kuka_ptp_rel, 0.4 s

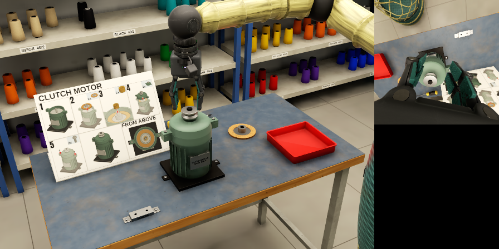R joints 104 23 88 98 104 91 -52, 706 62 322, 0 0 -100, 79 61 0, 56. Torso joints 623. Base. Camera -16 837 882, 59 -63 -52, -74 -67 -3

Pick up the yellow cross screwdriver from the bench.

PTP_REL {A1 -1.55, A2 3.60, A3 -1.86, A4 -6.34, A5 -1.91, A6 -0.26, A7 -0.54}
SET_torso({t1 -0.9})
